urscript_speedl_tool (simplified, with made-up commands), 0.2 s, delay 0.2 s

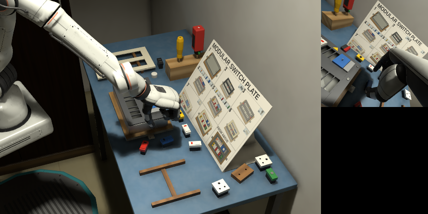R 2 1046 1082, 3 100 0, 91 -3 40, 39, tips 21 25 176, 22 108 178, 9 62 106, -14 57 94, -30 56 84. Base. Camera 1155, 0 67 74, 100 1 0

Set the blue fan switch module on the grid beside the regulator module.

speedl(in_tool([-0.008, -0.001, 0.065, -0.02, 0.03, -0.01]), a=5)
rq_move(182)
set_thumb([0.000, 0.000, 0.000])
set_index([0.000, 0.000, 0.000])
set_middle([0.000, 0.000, 0.000])
set_ring([0.000, 0.000, 0.000])
set_little([0.000, 0.000, 0.000])
set_base([0.000, 0.000, 0.00])
